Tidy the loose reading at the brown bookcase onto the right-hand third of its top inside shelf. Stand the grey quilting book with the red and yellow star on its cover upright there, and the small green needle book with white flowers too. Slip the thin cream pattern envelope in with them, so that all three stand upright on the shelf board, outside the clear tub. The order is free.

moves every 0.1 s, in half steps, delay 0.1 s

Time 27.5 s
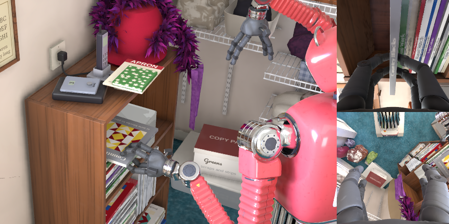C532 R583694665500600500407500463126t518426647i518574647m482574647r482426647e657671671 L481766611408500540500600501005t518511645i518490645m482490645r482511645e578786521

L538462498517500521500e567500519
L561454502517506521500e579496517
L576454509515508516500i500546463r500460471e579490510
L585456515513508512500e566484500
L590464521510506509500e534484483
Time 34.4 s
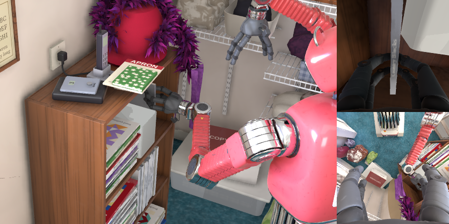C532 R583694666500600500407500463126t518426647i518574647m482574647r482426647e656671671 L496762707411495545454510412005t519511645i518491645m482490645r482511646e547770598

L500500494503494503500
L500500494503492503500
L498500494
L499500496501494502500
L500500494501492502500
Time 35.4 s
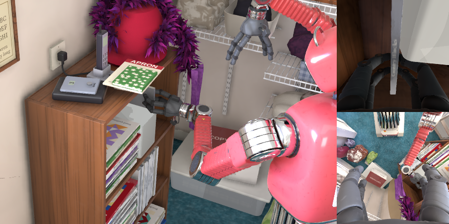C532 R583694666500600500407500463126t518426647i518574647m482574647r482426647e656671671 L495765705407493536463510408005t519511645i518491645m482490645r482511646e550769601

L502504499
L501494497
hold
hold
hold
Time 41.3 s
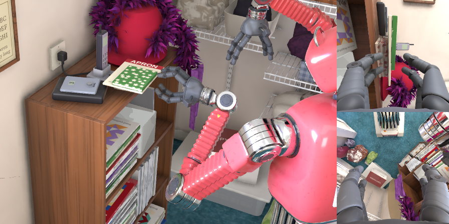C532 R583694666500600500407500463126t518426647i518574647m482574647r482426647e656671671 L508713647407490535509400496044t519530646i518470647m482470647r482530646e531774575

hold
L500498500
L500500500
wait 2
L483496489498500494500
L465494481496500489500
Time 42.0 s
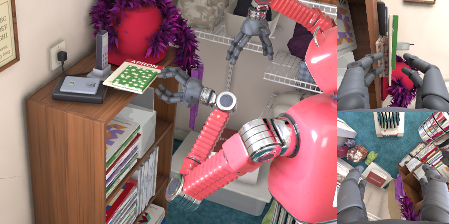C532 R583694665500600500407500463126t518426647i518574647m482574647r482426647e656671671 L507714647407490535509400496044t519530646i518470647m482470647r482530646e531774575

L457494482495500487500
L459496488496500489500
L464498497
L471498503
L486498503
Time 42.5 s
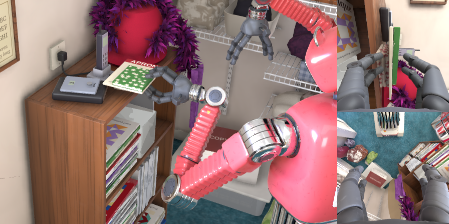C532 R583694666500600500407500463126t518426647i518574647m482574647r482426647e656671671 L497714644406500535500400500044t519530646i518470647m482470647r482530646e527772573

L496496501
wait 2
Lt500499500i500502500m500502500r500498500
Lt500495500i500505500m500505500r500495500
hold
Lt500495500i500505500m500505500r500495500
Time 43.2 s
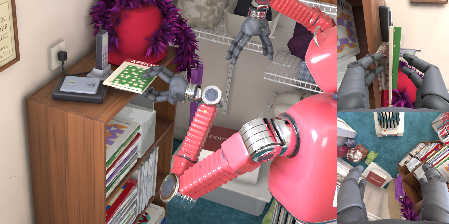C532 R583694666500600500407500463126t518426647i518574647m482574647r482426647e656671671 L495714645406500535500400500041t519529646i518472646m482472647r482528646e526772572

Lt500496500i500505500m500505500r500495500
Lt500496500i500505500m500505500r500495500
Lt500496500i500505500m500505500r500495500
Lt500496500i500505500m500505500r500495500
Lt500496500i500505500m500505500r500495500
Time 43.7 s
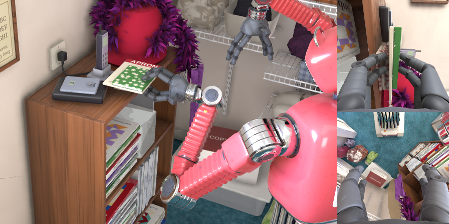C532 R583694666500600500407500463126t518426647i518574647m482574647r482426647e656671671 L495714645406500535500400500026t519521646i518479646m482480647r482520646e527772572

Lt500496500i500505500m500505500r500498500
L501498497t500501500i500505500m500505500r500501500
Lt500501500i500505500m500505500r500501500
Lt500492497i500509496m500510496r500488496
Lt500477490i500526486m500527486r500468485
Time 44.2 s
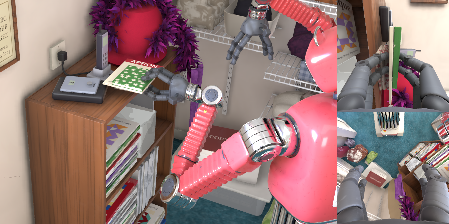C532 R583694666500600500407500463126t518426647i518574647m482574647r482426647e656671671 L495714645406500535500400500018t519520647i518486647m482486647r482520647e527772572

Lt500466481i500540471m500541471r500454470
Lt500465479i500544467m500544466r500453466
L504494499r500454467
L516482496503500507500m500544467
L534470493506502517500
L561476487510504526500
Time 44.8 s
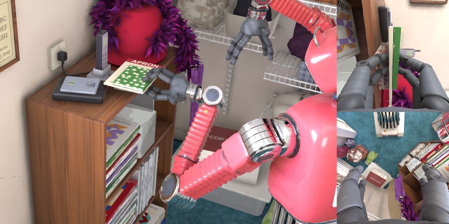C532 R583694666500600500407500463126t518426647i518574647m482574647r482426647e656671671 L496713645406498535502400499013t519516645i518487646m482487646r482516646e527772573

L583494481512506532500
L595512485512506532500
L599524496512504525500
L595532508513504518500
L586538518517504511500
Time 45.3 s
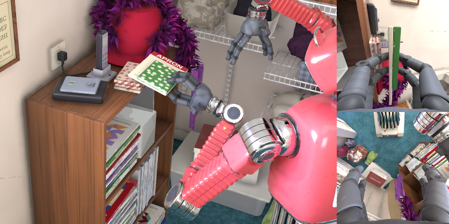C532 R583694665500600500407500463126t518426647i518574647m482574647r482426647e656671671 L518712642412471538526404489013t519516645i518487645m482487646r482516646e532777567

L563538525525506499500e542518514
L541536529530510489500
L527534532532512483500
L523532532531512482500
L522530530531512480500
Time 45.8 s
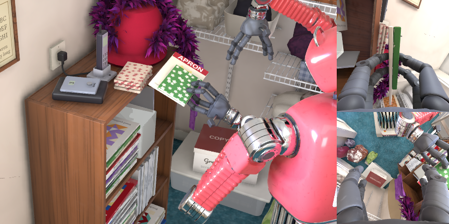C532 R583694665500600500407500463126t518426647i518574647m482574647r482426647e656671671 L534723649413466536522409466013t519516645i518487645m482487646r482516646e543782570

L520530531531512480500
L520530529531512482500
L520530531531512482500
L520530529531512480500
L520530531531512480500e522500517
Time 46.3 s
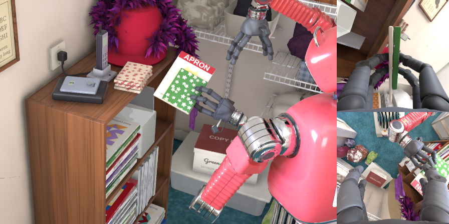C532 R583694666500600500407500463126t518426647i518574647m482574647r482426647e656671671 L539732658411471536501421439013t519516645i518487645m482487646r482516646e552784574

L518534531531512480500
L518538530531510480500
L518544530531508480500
L516548530532508477500
L513556529530508478500
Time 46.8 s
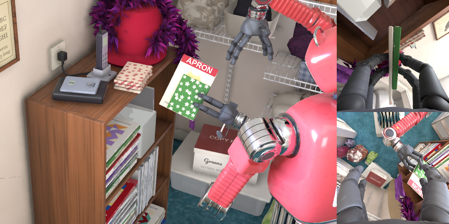C532 R583694666500600500407500463126t518426647i518574647m482574647r482426647e656671671 L544743667410478537481443420013t519516645i518487645m482487646r482516646e559784578

L511564528529506476500
L511568528529504476500
L509568529529504476500t499467481
L509568529529504474500
L509568529529504474500
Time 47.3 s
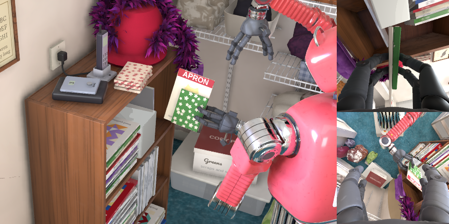C532 R583694666500600500407500463126t518426647i518574647m482574647r482426647e656671671 L547761675408487536468474409013t519516645i518487645m482487646r482516646e567785581

L511570530530506473500e520496514
L508570531529506476500
L496566540523508481500
L486564548516510485500
L482544541508510493500
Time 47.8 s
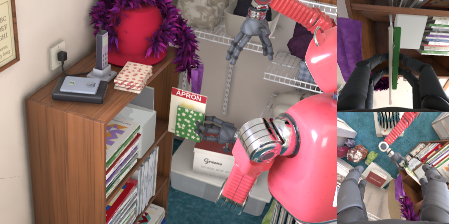C532 R583694665500600500407500463126t518426647i518574647m482574647r482426647e656671671 L548781684408498539461505408013t518516645i518487645m482487646r482516646e573783585

L482526531503508497500
L489510515
hold
hold
hold
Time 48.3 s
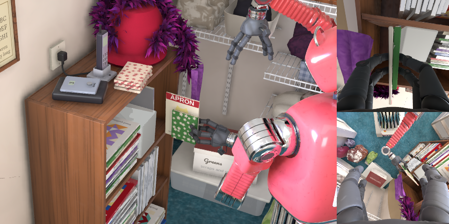C532 R583694666500600500407500463126t518426647i518574647m482574647r482426647e656671671 L545789692410500544457510410013t518516645i518487645m482487646r482516646e571782589

hold
hold
L480498510501500502500
L459498522501500504500
L438500533501500504500
L428502536503500503500
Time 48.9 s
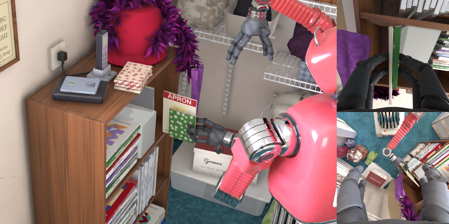C532 R583694665500600500407500463126t518426647i518574647m482574647r482426647e656671671 L540789694410499544457510411013t518516645i518487645m482487646r482516646e569781590

L426500537503498503500
L426502535503498503500
L432504530501498502500
L437504526
L451500519500498500500
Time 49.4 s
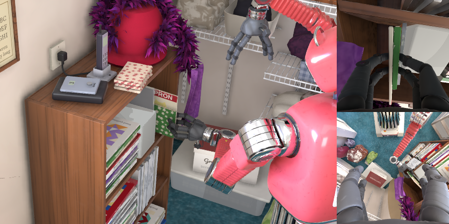C532 R583694666500600500407500463126t518426647i518574647m482574647r482426647e657671671 L520791704409495542458511410013t518516645i518487645m482487646r482516646e563774600

L464500512
L481498507
hold
hold
hold
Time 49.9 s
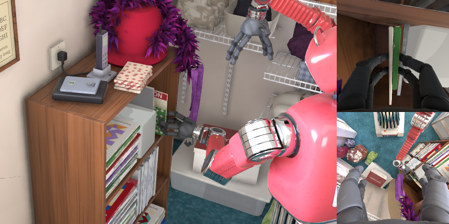C532 R583694666500600500407500463126t518426647i518574647m482574647r482426647e657671671 L512792707409495541459511410013t518516645i518487645m482487646r482516646e561770605

hold
hold
L501498497500498500500
L500502496500496500500
L498504494500494500500
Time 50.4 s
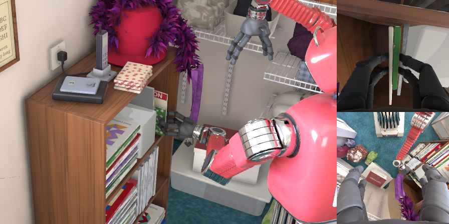C532 R583694666500600500407500463126t518426647i518574647m482574647r482426647e656671671 L512792707409496541459511409013t518516645i518487645m482487646r482516646e561770605

L498504494
L500504496500498500500
L501506497
L502504499
L501504497
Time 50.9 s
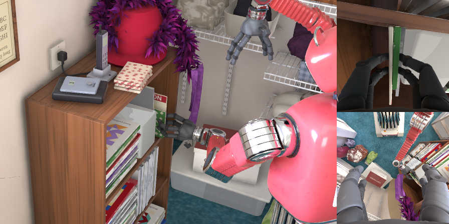C532 R583694666500600500407500463126t518426647i518574647m482574647r482426647e656671671 L512794706407496538462511408013t518516645i518487645m482487646r482516646e562768607

L501506497
L499496498
hold
L499496498
hold
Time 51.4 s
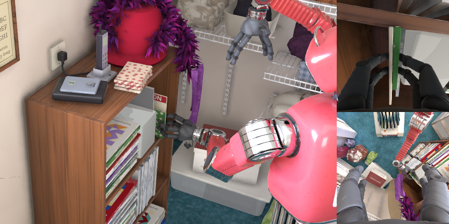C532 R583694666500600500407500463126t518426647i518574647m482574647r482426647e656671671 L512794706407496538462511408013t518516645i518487645m482487646r482516646e562768607

hold
hold
hold
hold
hold
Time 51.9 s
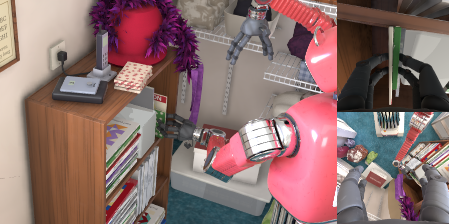C532 R583694666500600500407500463126t518426647i518574647m482574647r482426647e656671671 L512794706407496538462511408013t518516645i518487645m482487646r482516646e562768607

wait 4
Lr500455468
Lt500475487i500534479m500534478r500464479
Lt500492496i500511494m500511494r500486494
Lt500505500i500493500m500493500r500504500
Lt500507501i500490501m500491501r500507501
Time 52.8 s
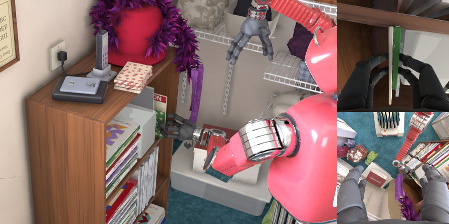C532 R583694666500600500407500463126t518426647i518574647m482574647r482426647e656671671 L512794706407496538462511408014t518516645i518486646m482486646r482516646e562768607

Lt500507502i500490502m500491501r500508501
L503496497i500494502m500494501r500505501
L518498491t500501500i500499500m500498500r500501500
L533498485t500499500m500501500
L539502485m500501500
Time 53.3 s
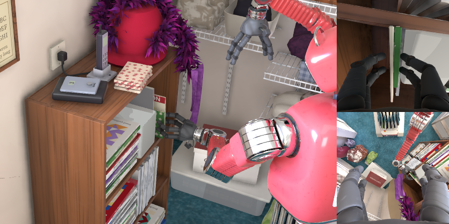C532 R583694666500600500407500463126t518426647i518574647m482574647r482426647e656671671 L513794706408496538462511408031t518524647i518476647m482476647r482523647e563769606

L537508486499500498500
L532516490499500496500
L528516494500500494500
L516510496
L506502498
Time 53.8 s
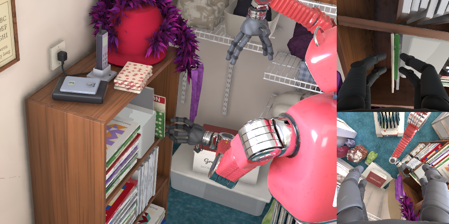C532 R583694666500600500407500463126t518426647i518574647m482574647r482426647e656671671 L522798703408499538462511408029t518523647i518477646m482477647r482523647e567772603

hold
hold
hold
hold
hold
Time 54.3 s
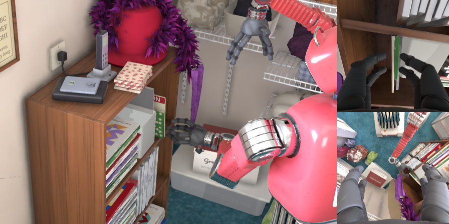C532 R583694666500600500407500463126t518426647i518574647m482574647r482426647e656671671 L523798703407499538462511408029t518523647i518477646m482477647r482523647e567772603

hold
hold
hold
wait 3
Lt500496500i500503500m500504500r500496500
Lt500494500i500505500m500505500r500495500
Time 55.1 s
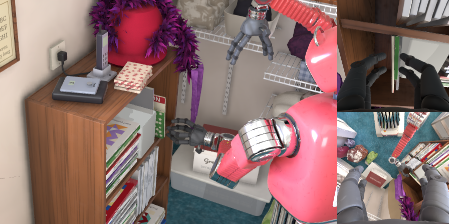C532 R583694666500600500407500463126t518426647i518574647m482574647r482426647e656671671 L523798703407499538462511408029t518523647i518477646m482477647r482523647e567772603

Lt500494500m500505500r500495500
Lt500494500i500505500m500505500r500495500
Lt500494500i500505500m500505500r500495500
Lt500494500i500505500m500505500r500495500
Lt500494500i500505500m500505500r500495500
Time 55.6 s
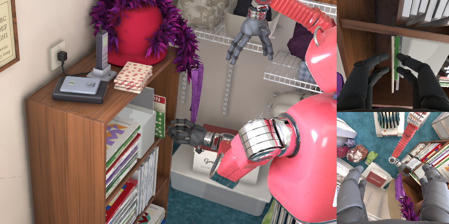C532 R583694666500600500407500463126t518426647i518574647m482574647r482426647e656671671 L523798703407499538462511408014t518513647i518484646m482484647r482516647e567772603

Lt500494500i500505500m500505500r500495500
Lt500494500i500505500m500505500r500495500
Li500505500m500505500r500495500
L496496500i500505500m500505500r500495500
L488496502i500505500m500505500r500495500
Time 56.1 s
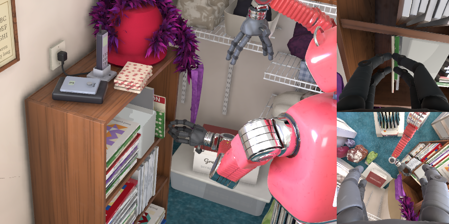C532 R583694666500600500407500463126t518426647i518574647m482574647r482426647e656671671 L523798703407499538462511408000t518505647i518490647m482491647r482509647e567772603

L483498506t500490495i500513494m500512494r500488494
L481498507t500477487i500529482m500529482r500471482
L483496506t500467477i500542466m500542466r500458466
L481494505t500465474i500545462m500544462r500456462
L481496505
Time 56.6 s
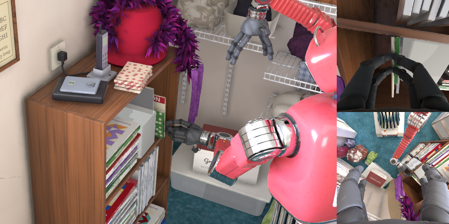C532 R583694666500600500407500463126t518426647i518574647m482574647r482426647e656671671 L519798705407499538462511408000t518503646i518493646m482495646r482505646e566770605

L481496505
L481496507
L481496505
L482496505
L481496505
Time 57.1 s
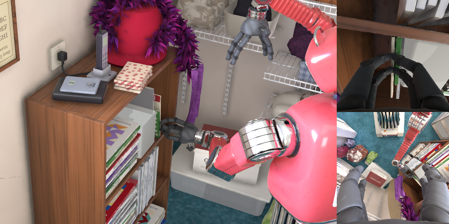C532 R583694666500600500407500463126t518426647i518574647m482574647r482426647e656671671 L513798707407499538462512408000t518502646i518493646m482496646r482504646e564768608

L484496504
hold
hold
hold
hold
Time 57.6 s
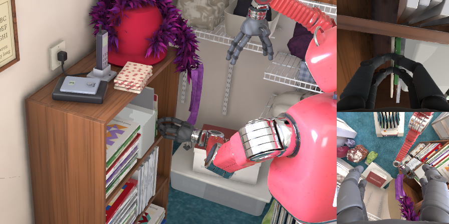C532 R583694666500600500407500463126t518426647i518574647m482574647r482426647e656671671 L510798708407499538462512408000t518502646i518493646m482496646r482504646e563766610

L520496490t500469477i500543465m500541466r500459466
L540496481t500487489i500525483m500523484r500477484
L553492465498504501500t500514499i500494498m500491498r500509498
L555486449497506503500t500523501i500477501m500475501r500525501
L545480433495506504500t500525502i500475502m500475502r500525502
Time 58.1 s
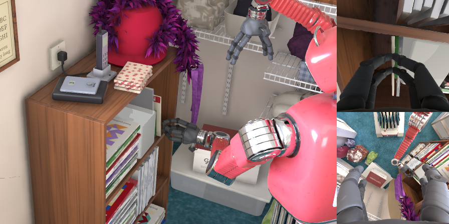C532 R583694666500600500407500463126t518426647i518574647m482574647r482426647e656671671 L518798704408500539461511409000t518506645i518494644m482494644r482506644e564772603

L539474427495508504500
L536472422493510505500t500507500
L538472419494510507500
L533474425494508507500
L529478435495508504500
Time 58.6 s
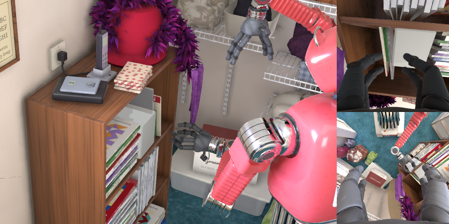C532 R583694665500600500407500463126t518426647i518574647m482574647r482426647e656671671 L529792685412500547453504412045t518530647i518470646m482470646r482530646e560785578

L521482453497506503500
L514488469
L508492482499500503500
hold
hold
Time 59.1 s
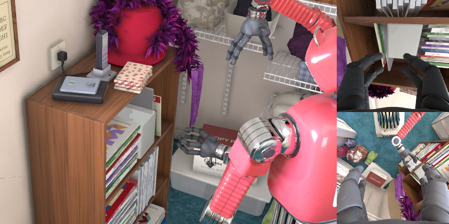C532 R583694665500600500407500463126t518426647i518574647m482574647r482426647e656671671 L534789673414500551449500414045t518530647i518469646m482470646r482530646e559788566

hold
hold
hold
hold
hold
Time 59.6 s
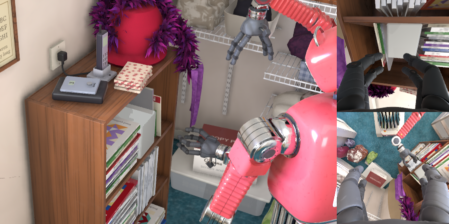C532 R583694665500600500407500463126t518426647i518574647m482574647r482426647e657671671 L534789673414499551449500414045t518530647i518469646m482470646r482530646e559788566

hold
hold
hold
hold
hold
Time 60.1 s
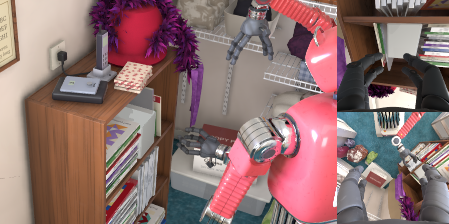C532 R583694665500600500407500463126t518426647i518574647m482574647r482426647e657671671 L534789673414499551449500414045t518530647i518469646m482470646r482530646e559788566

done
